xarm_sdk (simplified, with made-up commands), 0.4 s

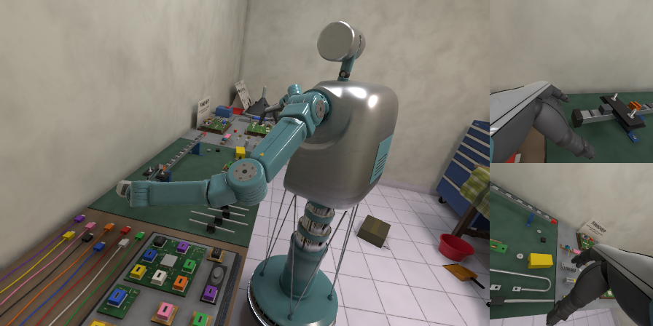R 437 -144 983, 0 0 -100, 100 0 0, 96, tips 15 -12 123, 21 106 124, 4 106 125. L 425 588 861, 42 -66 -63, -83 -56 3, 66, tips 15 8 124, 15 -104 124, 6 -44 74. Base. Camera -285 946 1376, 55 -71 -44, -74 -66 14
right.set_servo_cartesian([436.9, -144.1, 982.8, -179.9, 0.0, 90.0])
right.set_gripper_position(850)
right.move_thumb(15.0, -12.0, 123.1)
right.move_index(21.2, 105.6, 124.3)
right.move_middle(4.0, 106.3, 125.3)
left.set_servo_cartesian([424.8, 588.0, 861.0, 177.4, -50.9, -54.2])
left.set_gripper_position(588)
left.move_thumb(15.1, 7.6, 123.9)
left.move_index(15.3, -103.9, 124.2)
left.move_middle(6.5, -43.5, 74.3)
base.move(0.0, 0.0, 0.0)

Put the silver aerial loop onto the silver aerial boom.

right.set_servo_cartesian([436.5, -148.7, 984.8, -180.0, 0.0, 90.0])
left.set_servo_cartesian([424.9, 587.5, 866.0, 177.3, -50.8, -54.0])
left.set_gripper_position(605)
left.move_thumb(15.2, 6.8, 123.3)
left.move_index(15.2, -103.6, 124.3)
left.move_middle(6.5, -43.7, 73.7)
base.move(0.0, 0.1, 0.0)
